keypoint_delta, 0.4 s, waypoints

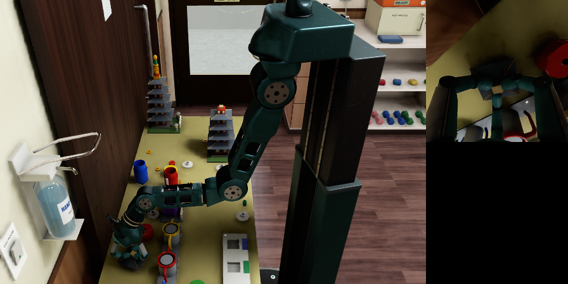R -277 1061 865, 0 100 0, 92 0 40, 17, tips 0 -18 135, 14 8 136, -14 8 135. Base. Camera 1808, -1 57 82, 100 1 0

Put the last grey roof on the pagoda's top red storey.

R513439529512500508486501493t500516489i478488480m521488481 B500500500
